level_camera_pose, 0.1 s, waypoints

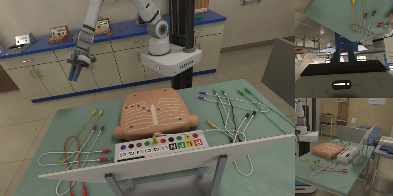R -433 375 702, -33 62 -71, 91 0 -42, 22. Base. Camera 1374, -9 62 78, 99 14 0
R392594426467562429591500458022 B500500500

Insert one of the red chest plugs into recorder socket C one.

R392594426466561429590500457022 B556500499
